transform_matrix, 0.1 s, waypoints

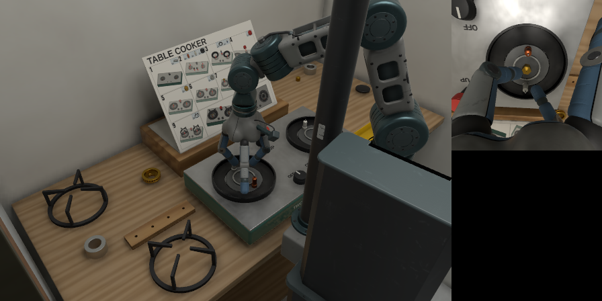R -9 407 148, 1 0 -100, -65 76 0, 28, tips 0 -24 158, 123 0 139, 0 24 157, -124 0 138. Base. Camera -613 -91 832, 56 52 -64, 67 -74 -2
matrix: -0.758 -0.653 0.006 -0.009 -0.653 0.758 0.001 0.407 -0.005 -0.003 -1.000 0.148; gripper: 0.028; thumb: 0.000 -0.024 0.158; index: 0.123 0.000 0.139; middle: 0.000 0.024 0.157; ring: -0.124 0.000 0.138
base: 0.000 0.000 0.000

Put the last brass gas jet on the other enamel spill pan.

matrix: -0.767 -0.641 0.006 -0.009 -0.641 0.767 0.001 0.407 -0.005 -0.003 -1.000 0.147; gripper: 0.029; index: 0.124 0.000 0.138; middle: 0.000 0.023 0.157
